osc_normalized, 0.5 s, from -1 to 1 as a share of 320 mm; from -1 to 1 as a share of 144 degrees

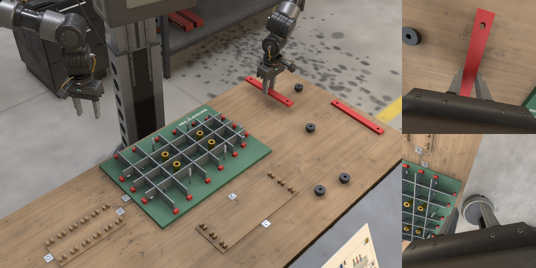R 421 -379 204, 0 0 -100, -70 -72 0, 50. L 444 324 48, 0 0 -100, 21 -98 0, 28. Base. Camera 1543 -631 1124, -63 37 -68, 50 86 1

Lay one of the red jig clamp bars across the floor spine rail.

[0.000, 0.000, 0.000, 0.000, 0.000, 0.000, 0.09, 0.079, -0.236, 0.225, 0.000, 0.000, 0.000, 0.99, 0.000, 0.000, 0.000]
